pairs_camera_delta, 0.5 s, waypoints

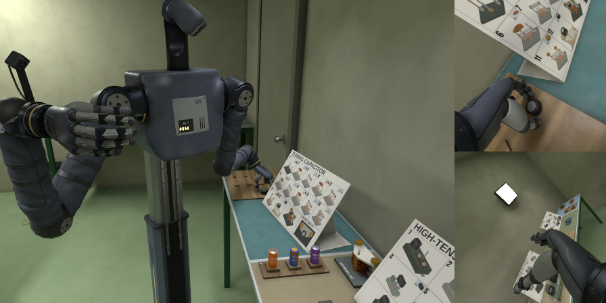R -175 -59 526, 94 -7 32, 33 31 -89, 96, tips 15 -12 123, 21 106 124, 4 106 125, -13 107 122, -28 104 102. L 194 203 1587, 0 95 31, -92 -12 36, 49, tips 15 -14 124, 24 -79 125, 6 -79 125, -10 -40 66, -21 -39 60. Base. Camera 711, 0 -95 -32

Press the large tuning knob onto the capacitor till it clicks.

R: position x=+0 y=+0 z=+0 | L: position x=+0 y=+0 z=+0 grip=-12 thumb thumb_x=+0 thumb_y=-6 thumb_z=+0 index index_x=+0 index_y=+6 index_z=+0 middle middle_x=+0 middle_y=+7 middle_z=+0 ring ring_x=+0 ring_y=+0 ring_z=+0 little little_x=+0 little_y=+0 little_z=+0 | base forward=+0 left=+0 turn_left=+0.0
